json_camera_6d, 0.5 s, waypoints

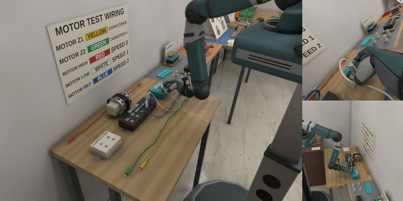R 51 -67 1156, -95 20 23, 10 -49 86, 0, tips 18 37 106, 19 59 108, 6 45 63. Camera 1492, 0 -83 -56
{"arm": {"position": [0.051, -0.067, 1.156], "rotation": [-0.287, -0.846, -0.449, 0.103, -0.493, 0.864], "gripper": 0.000, "thumb": [0.018, 0.037, 0.106], "index": [0.019, 0.059, 0.108], "middle": [0.006, 0.045, 0.063]}}

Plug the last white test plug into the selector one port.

{"arm": {"position": [0.053, -0.058, 1.160], "rotation": [-0.290, -0.848, -0.443, 0.106, -0.489, 0.866], "gripper": 0.000, "thumb": [0.020, 0.054, 0.096], "index": [0.022, 0.043, 0.097], "middle": [0.006, 0.045, 0.063]}}
